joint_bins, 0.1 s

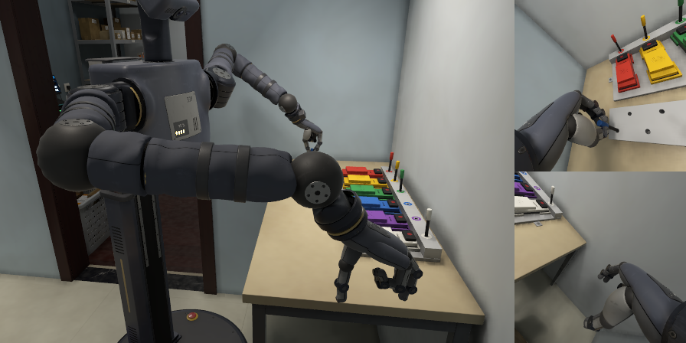R joints 90 47 -96 74 98 -48 -11, 671 -261 982, 0 -1 -100, 82 57 0, 79, tips 15 0 125, 24 93 126, 6 94 126, -10 40 66, -21 39 60. L joints 60 123 -94 121 46 -35 73, 270 605 923, 0 0 -100, -72 -69 0, 6, tips 15 -34 124, 23 -55 125, 6 -55 125, -10 -40 63, -21 -40 57. Torso joints 706. Base. Camera 730 -745 1346, -44 83 -34, 89 46 -1

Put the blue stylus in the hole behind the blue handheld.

128 128 128 128 128 128 128 211 128 128 128 128 128 128 128 128 128 128 128 128 128 128 128 126 130 133 129 133 127 125 7 128 128 128 128 128 128 128 128 128 128 128 128 128 128 128 128 128 128 128
